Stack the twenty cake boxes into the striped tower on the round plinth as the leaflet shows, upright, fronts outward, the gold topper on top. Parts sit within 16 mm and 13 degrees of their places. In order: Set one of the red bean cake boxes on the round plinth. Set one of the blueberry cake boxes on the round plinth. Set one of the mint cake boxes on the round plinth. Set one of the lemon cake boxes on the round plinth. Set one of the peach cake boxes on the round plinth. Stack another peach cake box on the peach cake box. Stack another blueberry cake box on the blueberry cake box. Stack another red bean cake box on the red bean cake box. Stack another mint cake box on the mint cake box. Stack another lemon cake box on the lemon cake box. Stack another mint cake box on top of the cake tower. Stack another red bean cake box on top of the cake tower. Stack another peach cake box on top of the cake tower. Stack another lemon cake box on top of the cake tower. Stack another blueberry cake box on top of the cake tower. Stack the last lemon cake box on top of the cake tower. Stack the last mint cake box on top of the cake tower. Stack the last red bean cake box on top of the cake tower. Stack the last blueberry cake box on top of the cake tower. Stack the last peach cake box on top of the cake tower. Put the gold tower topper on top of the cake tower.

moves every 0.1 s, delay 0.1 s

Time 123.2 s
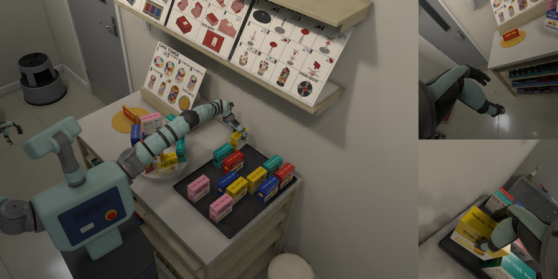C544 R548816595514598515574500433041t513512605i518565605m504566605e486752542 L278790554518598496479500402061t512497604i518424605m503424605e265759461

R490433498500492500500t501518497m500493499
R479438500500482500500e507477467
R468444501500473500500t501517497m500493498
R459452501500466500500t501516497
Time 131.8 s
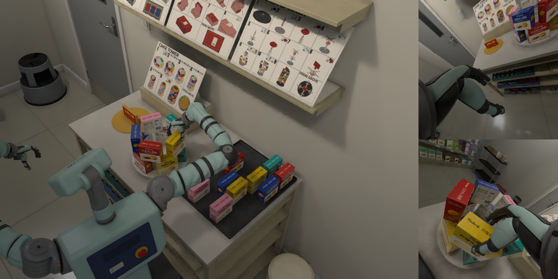C544 R465795565489598482414500552060t513503605i518576606m503575605e525762499 L313790515518598496479500402061t512497604i518424605m503424605e300759422

R500483498e497498505
R500488498e498497503
Re498498503
hold
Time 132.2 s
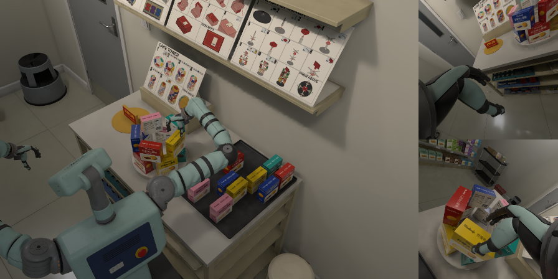C544 R465791565489598482414500552060t513503605i518576606m503575605e525762500 L313790515518598496479500402061t512497604i518424605m503424605e300759422

R500498499
hold
hold
B505503496
B513507490
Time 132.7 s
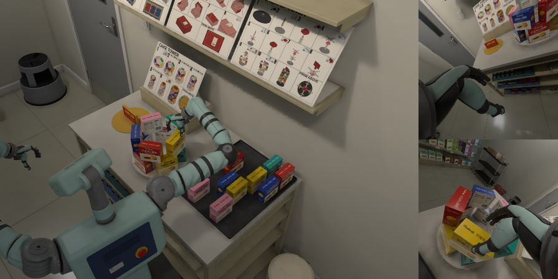C544 R465791565489598482414500552060t513503605i518576606m503575605e524761500 L313790515518598496479500402061t512497604i518424605m503424605e299759423

B522511483
B531515476
B539520470
B546523465
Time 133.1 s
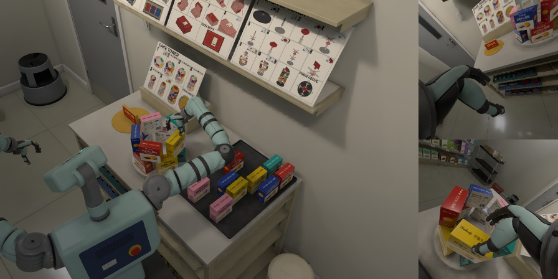C544 R464791568488598482418500557060t513503605i518576606m503575605e517761500 L308790527518598495473500404061t512497604i518424605m503424605e287759439

R499498498 B552525461
B556527458
B559528456
B560529455
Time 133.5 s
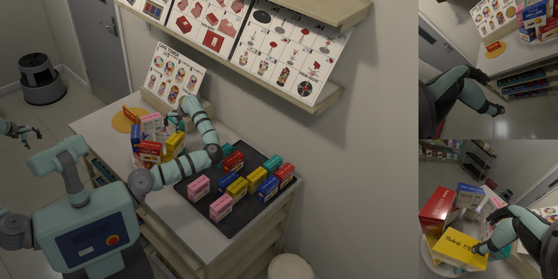C544 R460791575486598484425500567060t513503605i518576606m503575605e504761500 L301790553517598493461500408061t512497604i518424605m503424605e269759469

B559529455
B557528457
B553526460
B548523464
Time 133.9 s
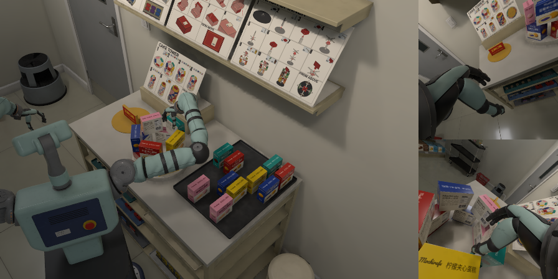C544 R456791583484598486435501576060t513503605i518576606m503575605e491762502 L296791583516598490449500414061t512497604i518424605m503424605e253759502

B542520469
R502499498500500500500 B534517474
B525513480
R501497496 B516508487
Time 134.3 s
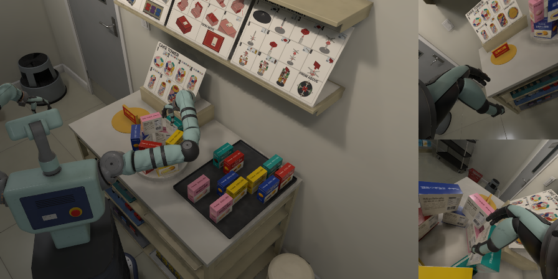C544 R455791589483598487442501582060t513503605i518576606m503575605e483762504 L295791603515598489442500419061t512497604i518424605m503424605e246758524

B507503495
hold
hold
R500499499
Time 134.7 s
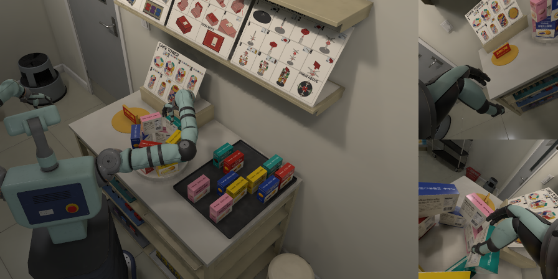C544 R455790589483598488443501582060t513503605i518576606m503575605e483762505 L296790606515598489441500420061t512497604i518424605m503424605e245758526

hold
hold
hold
hold
